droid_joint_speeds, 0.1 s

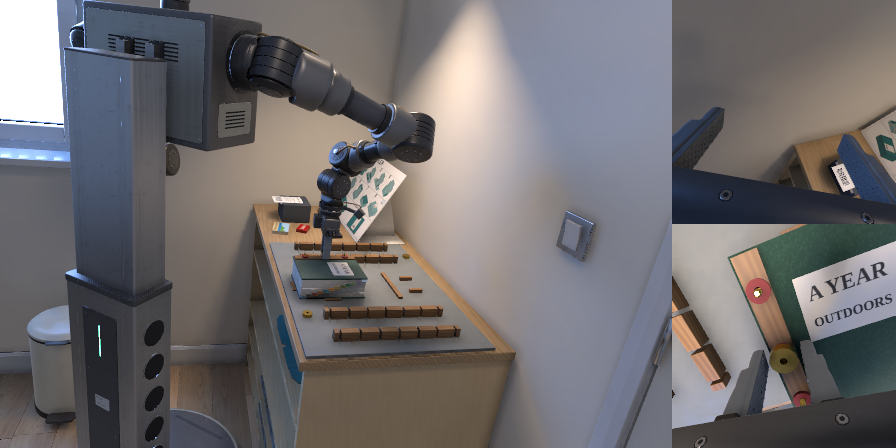R joints 65 44 -107 112 -64 -29 31, 370 -286 92, 0 0 -100, -83 -55 0, 33. L joints 26 -3 19 131 -31 -95 22, 585 342 435, 85 20 -49, 24 -97 2, 110. Torso joints 917. Base. Camera -857 -837 652, 87 37 -33, 43 -89 12

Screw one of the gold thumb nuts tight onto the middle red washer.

[0.14, -0.05, -0.22, 0.00, 0.13, 0.05, -2.18, 0.70, 0.00, 0.00, 0.00, -0.01, 0.00, 0.01, 0.00, 0.00, 0.000, 0.000, 0.000, 0.00]
